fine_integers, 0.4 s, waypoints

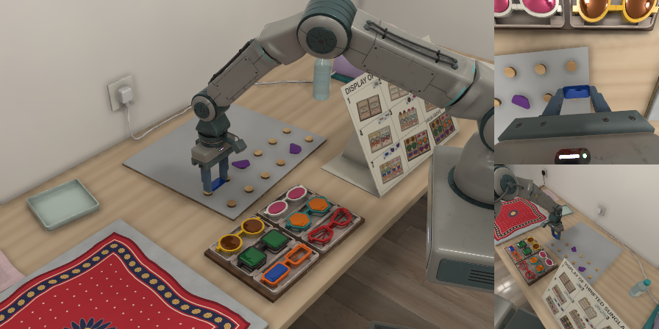R 670 -51 849, 1 1 -100, 39 92 1, 51. Base. Camera 284 1004 1719, 22 -78 -59, -97 -26 -2
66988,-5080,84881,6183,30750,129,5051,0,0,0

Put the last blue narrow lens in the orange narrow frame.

54369,3207,85338,6950,30683,45,4051,0,1,2
